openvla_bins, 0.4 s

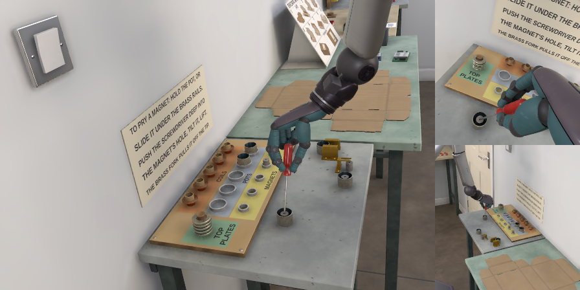R 141 41 880, -6 98 17, -92 -12 37, 7, tips 15 34 124, 23 54 125, 7 58 126, -10 44 55, -22 42 51. Base. Camera 554, -15 -88 -44

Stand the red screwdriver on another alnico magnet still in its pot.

124 130 123 149 128 117 0 128 128 128 128 128 128 128 128 128 128 128 128 128 128 128 128 128 128
